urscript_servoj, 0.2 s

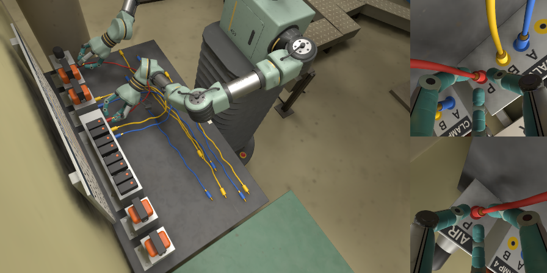R joints 65 56 -89 102 35 -66 -5, 632 -364 63, 77 -16 -61, 0 97 -24, 28, tips 0 -21 147, 19 11 147, -19 11 146. L joints 73 -2 -100 79 56 -105 29, 631 -53 61, 77 16 -62, -1 97 24, 27, tips 0 21 146, 19 -11 147, -19 -11 146. Torso joints 416. Base. Camera 725 536 962, -36 -33 -87, -83 53 15
servoj([1.1424, 0.9829, -1.5553, 1.7818, 0.6107, -1.1543, -0.0922]) # right
rq_move(206) # right
set_thumb([0.000, -0.021, 0.147]) # right
set_index([0.019, 0.011, 0.147]) # right
set_middle([-0.019, 0.011, 0.146]) # right
servoj([1.2678, -0.0317, -1.7471, 1.3741, 0.9700, -1.8319, 0.5039]) # left
rq_move(207) # left
set_thumb([0.000, 0.021, 0.146]) # left
set_index([0.019, -0.011, 0.147]) # left
set_middle([-0.019, -0.011, 0.146]) # left
set_torso([0.416])
set_base([0.000, 0.000, 0.0000])

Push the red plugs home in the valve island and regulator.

servoj([1.2740, 0.9800, -1.5707, 1.7794, 1.0115, -1.2879, -0.1857]) # right
rq_move(207) # right
set_thumb([0.000, -0.022, 0.147]) # right
set_index([0.018, 0.010, 0.147]) # right
set_middle([-0.019, 0.010, 0.146]) # right
servoj([1.3096, -0.0304, -1.6283, 1.3558, 1.2274, -1.8930, 0.4610]) # left
set_index([0.018, -0.011, 0.147]) # left
set_middle([-0.020, -0.011, 0.147]) # left
set_base([0.000, 0.000, 0.0002])
